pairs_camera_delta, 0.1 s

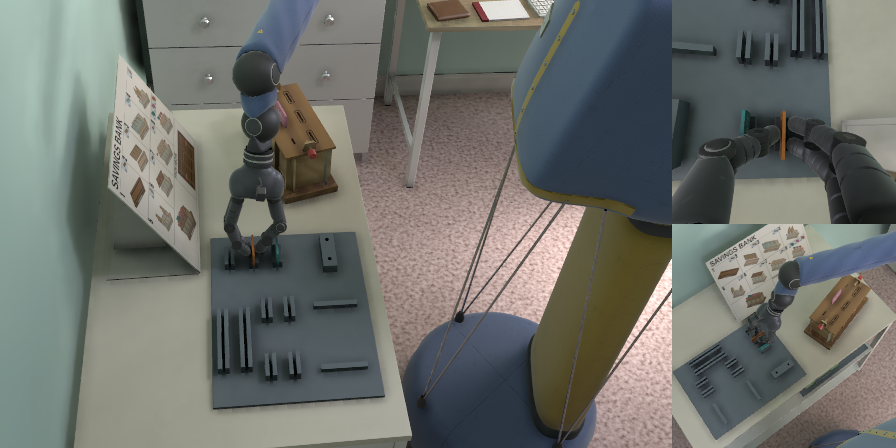R -174 42 1674, -10 92 39, -99 -4 -16, 8, tips 0 -16 176, 15 14 178, -15 15 178. Camera 2110, 6 -69 -73

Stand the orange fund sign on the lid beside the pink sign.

position x=+0 y=+0 z=+0 grip=-7 thumb thumb_x=+0 thumb_y=+4 thumb_z=+0 index index_x=+0 index_y=-4 index_z=+0 middle middle_x=+0 middle_y=-4 middle_z=+0
